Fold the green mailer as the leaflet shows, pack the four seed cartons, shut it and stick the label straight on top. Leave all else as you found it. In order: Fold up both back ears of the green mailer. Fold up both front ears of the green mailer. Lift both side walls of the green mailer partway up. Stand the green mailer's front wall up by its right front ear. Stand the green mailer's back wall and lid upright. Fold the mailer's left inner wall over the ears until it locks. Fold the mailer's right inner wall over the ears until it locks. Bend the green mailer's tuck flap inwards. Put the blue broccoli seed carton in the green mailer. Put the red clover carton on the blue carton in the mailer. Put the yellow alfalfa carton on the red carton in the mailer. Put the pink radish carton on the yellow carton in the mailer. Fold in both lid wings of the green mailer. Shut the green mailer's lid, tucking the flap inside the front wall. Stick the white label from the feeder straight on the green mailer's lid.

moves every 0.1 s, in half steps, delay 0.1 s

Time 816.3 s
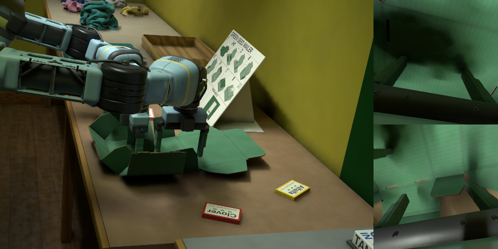C521 R510646582497600499596503529110e476584515 L478665611501600500528500404106e429602670

R455476489493500519500
R451484488492500525500
R447490487491500529500
R447498487491498529500e500502502
R448508485492498525500
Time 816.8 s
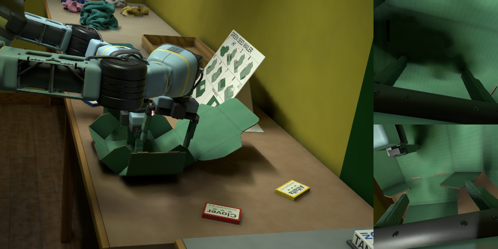C521 R499639579482598495594519528110e476582513 L478665610501600501528500404106e429602670

R450518486493500521500
R454526487
R458530488498500510500
R464532489499498506500
R471532491500498498500
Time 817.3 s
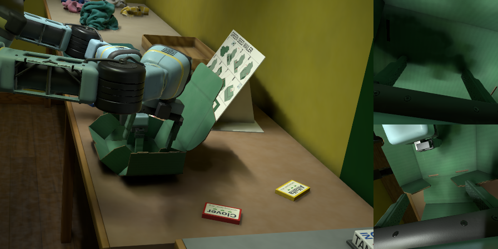C521 R489640576477597494593524528109e476583509 L478665610501600501528500404106e429602670

R483538492505496487500
R495538497506494485496e497504477
R506528499
R516522504497500505484
R521522505
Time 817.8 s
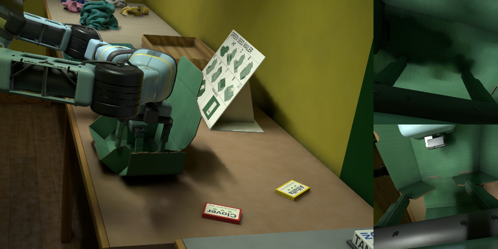C521 R486643576489599497595511530108e475583503 L478665610501600501528500404106e429602670

R523526506498500508471
R522532503497502505500
R516532504498502501474
R516530504499502498500
R514528503502502492487
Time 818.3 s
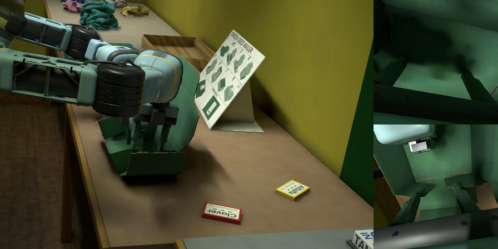C521 R491644577490599497595510529064e475583505 L478665610501600501528500404106e429602670

R516530504503504488500
R512524501503504488492
R508524500501502494500
hold
R504520499
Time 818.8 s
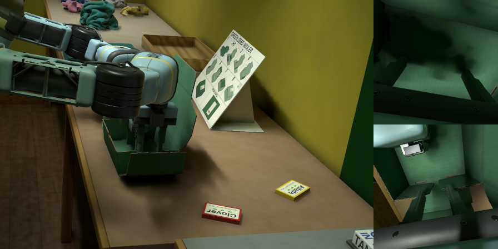C521 R492646578498600500596502528042e475584504 L478665610501600501528500404106e429602670

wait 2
R504522499500498498492
R506526499501498494485
R506526499502498490500
R506522499503500486500 L498522501498500500492
R504524499 L497508503
R502528499500500498500 L496488507498500501475e497488514
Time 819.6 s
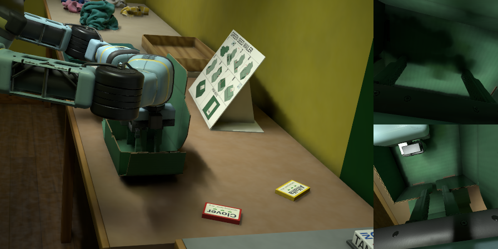C521 R493647578507600502596493529026e475584502 L478665610501600501528500404106e429602670

L496454509e497472520
L497422514498498500475e499460522
L493406519e495452528
L489402528498498500473e490450533
L478412550
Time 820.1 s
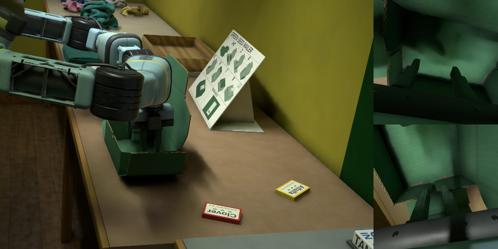C521 R493647578509600503595491529025e475584501 L476647614501600500529499404052e428592677

L464428572500500502480
L456444588
L452456596500500502489
L446476596498500501500e419486581
L442492597496500499493
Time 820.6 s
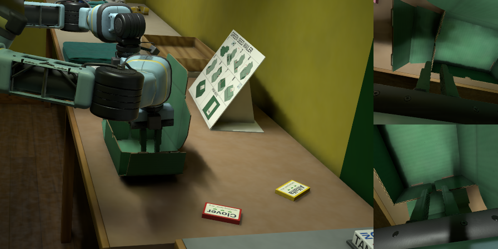C521 R493647578509600503595491529025e475584501 L466631633501600499529499404015e416586692

L439504599496500499500
L443514591494500501503
L464546555494500501500
L488574518494500499503
L501576494
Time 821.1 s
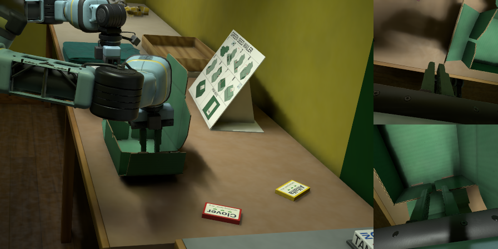C521 R493647578509600503595491529025e475584501 L451634656503600494529493405007e392587709

L505560489498500500500e500518498
L506534493
hold
hold
hold
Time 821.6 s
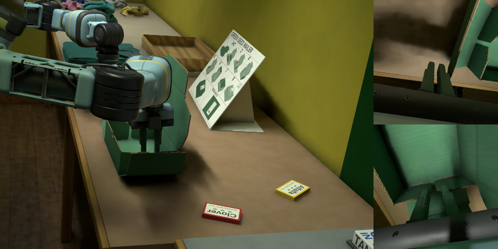C521 R493647578509600503595491529025e475584501 L451646654504600492529491405008e391592709

hold
hold
L506504501
hold
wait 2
R501526496496500507500 L509506481493500502513
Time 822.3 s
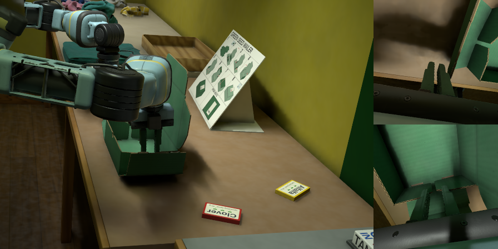C521 R493647578509600503595491529025e475584501 L452646654504600492529491405008e391592709

R500526498495500511500 L513510462482500506537
R500526498495500513500 L514502460470500507500
R500526498495500513500 L512492466455498508533
L513496456447494508500
L516506442445492507500
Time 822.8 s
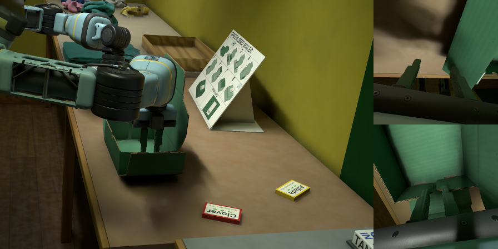C521 R493647578501600500596499529025e475585503 L454646645498594465531467411062e392595708

L520508433453492507494
R502526499500500502500 L523506431467494510483
L521502439480498514500e539516474
L518504453494500517481
L513510470511506521500
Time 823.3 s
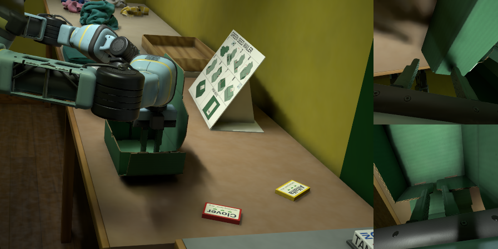C521 R493647578500600501596500529025e475585504 L459646628491577437541445427055e398603702

L508520483528514529480
L505524495538518532500
L505528503544522531489
L504532507546526530500
L504536507545526525490
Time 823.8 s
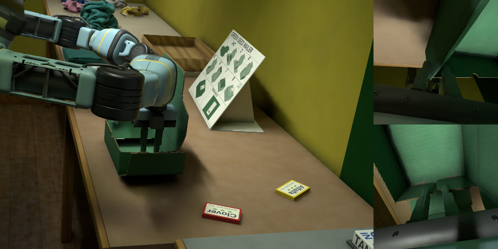C521 R493647578500600501596500529025e475585504 L460651626463586465538480410025e414600691

L503532511529518515490
L502534511511506507491
L502538511501500502500
L502538507500500500496
R503526497 L501532504
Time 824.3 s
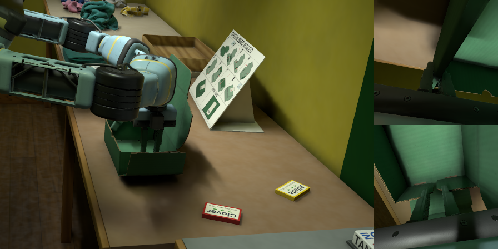C521 R493647578501600501596499529025e475585504 L460655628451586485529499404010e424599680

L501532502
L501536502
L501538502e498508500
L501536502
L500534502
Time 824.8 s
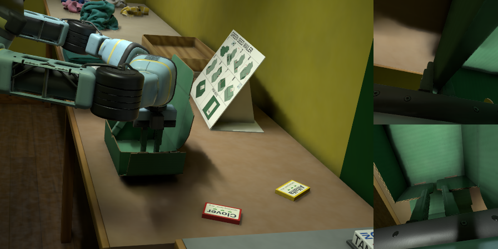C521 R493647578501600501596499529025e475585503 L460659628451586485529500404010e424600679

L500536502
L500536502
L498534501
L498534501
hold
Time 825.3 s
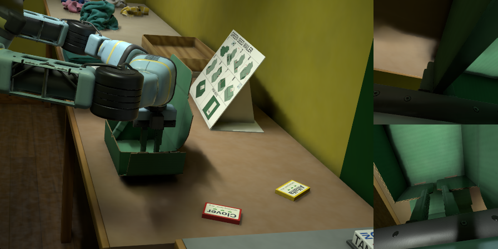C521 R493647578501600501596499529025e475585504 L461661628453587486529500404010e424600679

hold
hold
R503508497498500501505 L496512501
R501486494498502501507e501484496 L496498501496498507509
R498452489500514502500e499468485 L494486501497498505500
R494424482500528500493e497458477 L496478499498500500500
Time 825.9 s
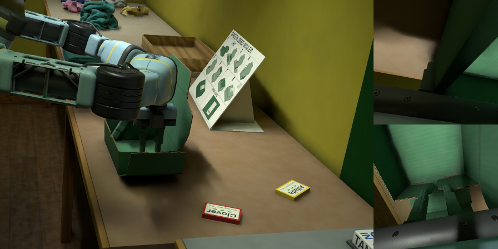C521 R493645577500600500596500528032e475581502 L461661629454587486529500404019e423600681

R491426469500548498500e494460466 L498478500506500475500
R491444459500564500492 L498486500517498448500
R493462453500572502500 L500490502520498435500
R494476449500572502496 L500492500519500439500
R494488447501572504500 L500494498509500461500
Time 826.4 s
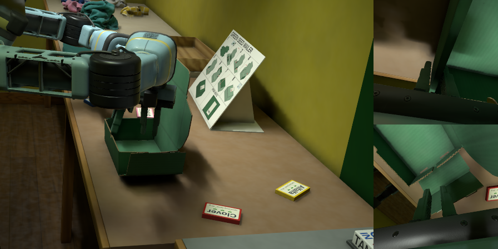C521 R491629567501600501597499475014e473574490 L460656629490599497529500404019e416594691

R495496445503572505496e481496442 L499500498503500486488
R495502443501572504500e479492443 L500502500
R495502443501572502500
R495504443503572503500
R494514447503570505500
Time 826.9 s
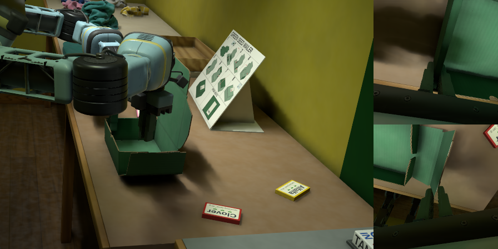C521 R489628552500600504560503420010e467574475 L460656629501600500529500404009e415594692

R495542468503552505500 L500502500498500501497
R494570490505532503503
R493574504505516503500 L500502500500500500500
R493562513503506503507e504522507
R492538527507500506500 L500502500
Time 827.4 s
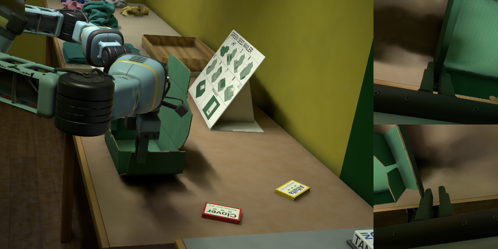C521 R488640547498600508529508405013e464580470 L460656629501600500529499404009e415594692

R489518538512500511524
R487502538522502522500
R485494537533502533528
R483496543541506536500
R479502555543508537500
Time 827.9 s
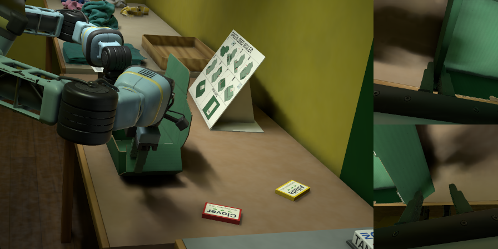C521 R485644556483596524525528407058e465585471 L460656629501600500529500404009e415594692

R476504566533508533494
R477504569521506526483e513526532
R481504561509504521500e519514542
R487504546498502518480
R493510529478494513500
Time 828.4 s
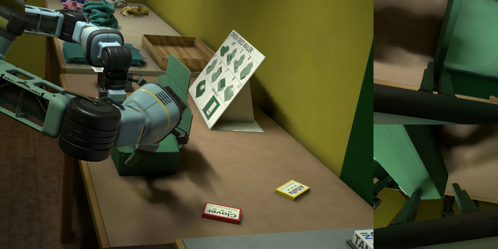C521 R479645573459578548507555417062e468594479 L460656629501600500530500404009e415594692

R498516516461486507477
R500522508450480502500
R506528499446478501490
R508532494445474497489
R508534492448472494490
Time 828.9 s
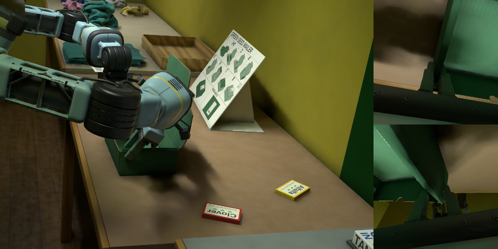C521 R479649576450586509518520404025e475590505 L460656629501600500530500405009e415594692

R507530489466482496490e505494573
R505534489485494501491
R505536489
R502536492500500498495
R501528494
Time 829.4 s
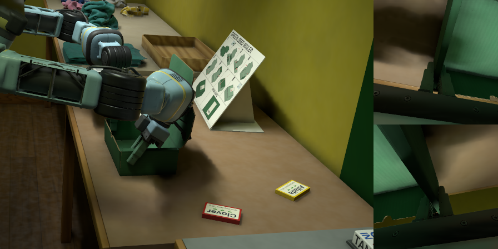C521 R480653574450586486529501404010e475590514 L460656628501600500530500405009e415594692

R501532496499500498500
R501536496
R499538496
R499538496
R499536496
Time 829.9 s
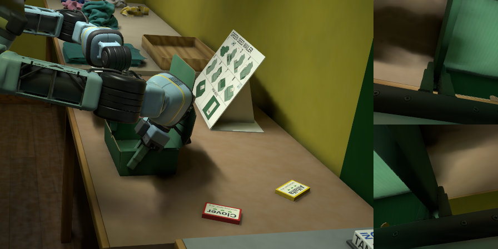C521 R480656574451586485530500404009e475591515 L460656629501600500530500405009e415594692

R499536496
R499538496
R497538495
R497536495
R495534495
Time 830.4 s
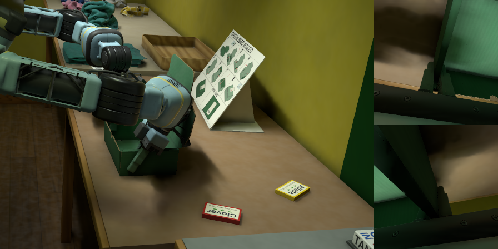C521 R480659574454587485530500405010e475592515 L460656628501600500530500405009e415594692

hold
hold
hold
R495528495
R498516493
R499502494498500508517
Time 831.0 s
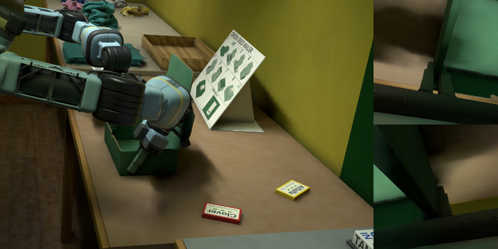C521 R481659574455588486530500405009e475592515 L460656628501600500530500405009e415594692

R499490494
R499476496499502504518
R502458499505502487500e504462474
R506440501512500468506
R508416502516494450500
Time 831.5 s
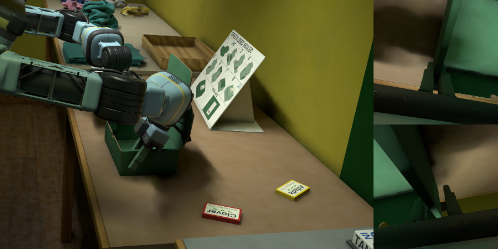C521 R481654574457589487530500404030e475588512 L460656629501600500530500404009e415594692

R511400505521484445506
R516396510520464460500
R518402512513444479505e494444490
R519410515507432489500e496452509
R521416515503428495505e497460514
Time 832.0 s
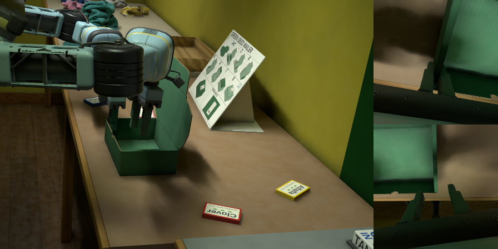C521 R484628576495600498553501415047e474570501 L460656629501600500529500404009e415594692

R522418518505428497500e496468516
R526418521505428497505e497472522
R535420527507428498500e497474528 Le500496502
R545422535510428500505e497478536
R561426547516432502500e497484547
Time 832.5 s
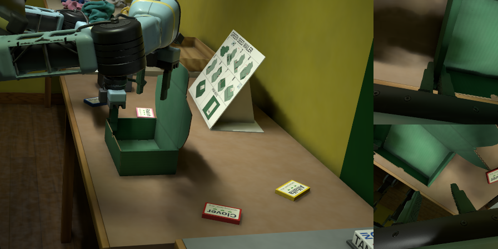C521 R491606581499600501594501467057e473561506 L460656629501600500529500404009e415594692

R569436556519438505500e497490565
R565452555518450504500
R558468549516462504500
R553480546514468503475
R535506535510476502500
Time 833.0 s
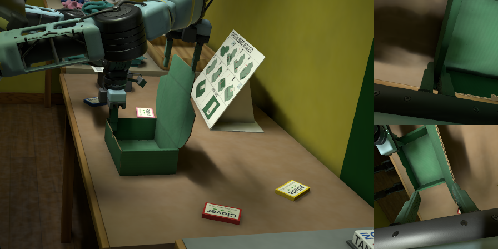C521 R508589595490598515597507522061e471558528 L460656629501600500529500404009e415594692

R511536523506490499470
R500544510502498499500
R499530504500500500493
R499516504
R500510502500500500482
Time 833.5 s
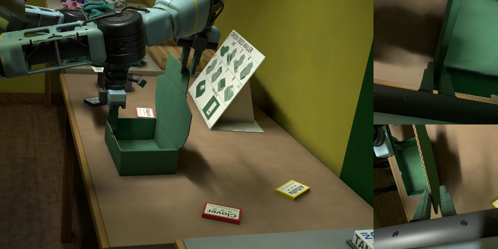C521 R510596600488598518595507530018e472563531 L460656629501600500529500404009e415594692

R500504500
hold
hold
hold
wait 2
R498502500502500490500
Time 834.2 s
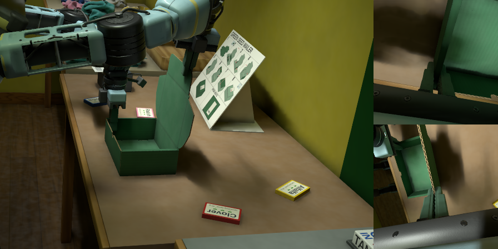C521 R510597600487598518595507530002e472563530 L460656629501600500529500404009e415594692

R494504499505500481500e507496452
R489506495509500469500
R487506495511500462500
R485508494513500454500
R483510494517498448500e500496424
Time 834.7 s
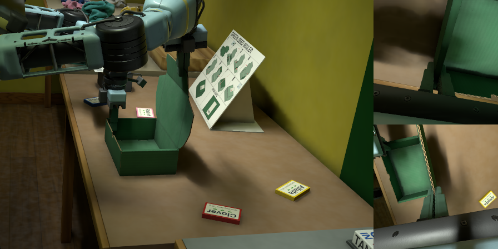C521 R508597599512596526594481529002e474563517 L460656629501600500529500404009e415594692

R481514493518498443500e495496425
R479516493518498443500
R486520497517498445500
R504524501517498445500
R523530508517498446500
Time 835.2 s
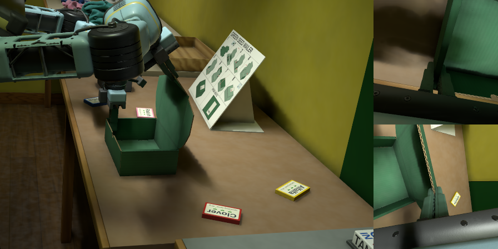C521 R504600598562567541566427520002e473565498 L460656628501600500530500404009e415594692

R546536515516498450500
R553542519514498452500e508560510
R546544515513500454500e506564510
R531540509512500460500e503560511
R521534507509500469500
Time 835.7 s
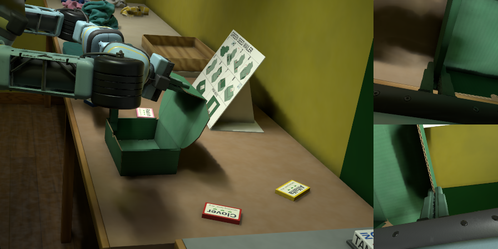C521 R514608601584525548524403507002e475580499 L460656629501600500530500405009e415594692

R510518502503500488500
R497498497492500517500
R485482494487500538500
R480478491485500544500
R478478491485500544500
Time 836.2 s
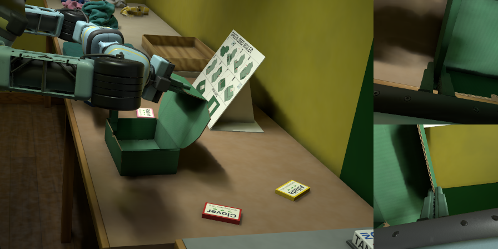C521 R513606601581535547535407510002e475578499 L460656629501600500530500405009e415594692

R480480491485502544500
R481484491487502538518
R487490495492500525500
R485490492495500511531
R475476486e494478490
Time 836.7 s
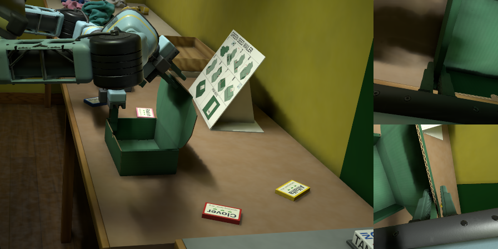C521 R507601599565563542562424519033e473566498 L460656629501600500530500404009e415594692

R471476483e493478486
R484486490
hold
hold
hold
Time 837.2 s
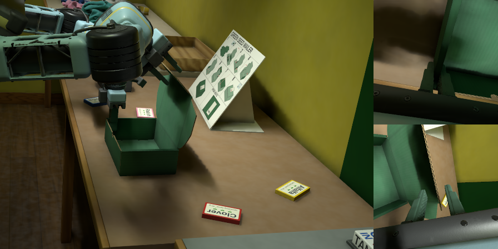C521 R503598596565564542562424519036e473563496 L460656629501600500529500404009e415593692

hold
R486486490500500500509 L500502500498500501517
R474476479 L500498500
R476484461501504502500 L500476500
R485502443505512505505 L500448500
R497518417510526511500 L496422509500500498500
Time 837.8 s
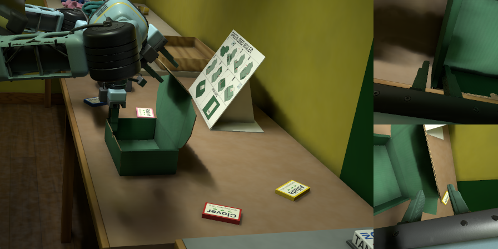C521 R499595590565564541563424517049e471562489 L460652629501600499529499404026e415591692

R512532400513540515506e479518431 L490414526502496499513
R527540404518552521500 L481440561503490497500
R542546420521560524506 L471476596504484493510e426480560
R552548430523564526500 L466496615504482491500e408486564
R553548435523566526506 L466502617506482491510
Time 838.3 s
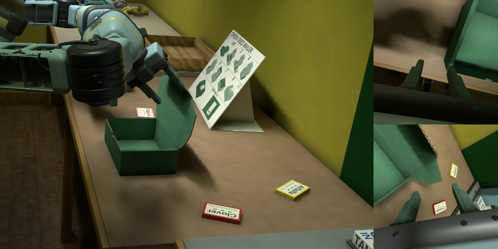C521 R505604567568570523574437475062e467569477 L455638644505600502538500407049e400584705

R551548434523566524500 L467504613506482493500
R550550436523564524506 L467500613504482493510
R550550438523564526500e497520489 L465502613504482491500
R547550439523564526507e498516493 L465502613506482491511
R548556444523564524500 L464500615506482493500
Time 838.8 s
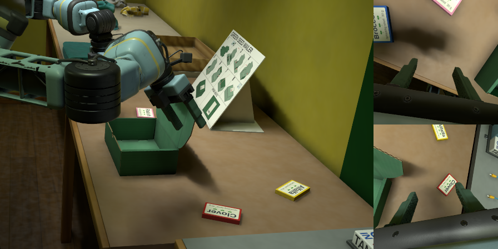C521 R518616551558581503557462427074e467575474 L447638672512599507551500414069e378583714

R549566448523564524506 L466502615506480493510
R550576456523564524500 L467506613506480491500
R548582464523562524504 L468516606506484491500
R541580475520554521500e510532525 L477538577503488495500
R535572484517544516500e508526525 L487554544503492497500
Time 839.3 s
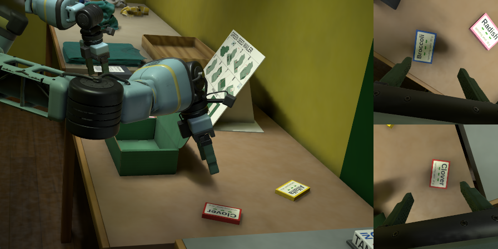C521 R532637537534594495504493400091e468585478 L437641705518597515566499425090e352582717

R527556490512532511500 L495552519
R518536492508522508500 L499536504500500498503
R507518496 L500520498500500500500
hold
R500498500500500500500
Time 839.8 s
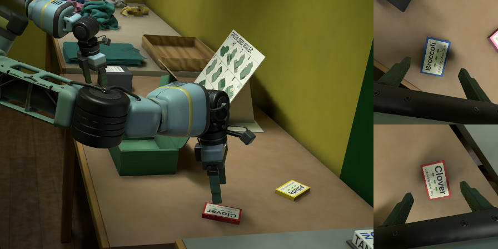C521 R537648535524597496482501402091e470589482 L436651708519597516567499426093e352584717

L500500500
hold
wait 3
L496498499
hold
hold
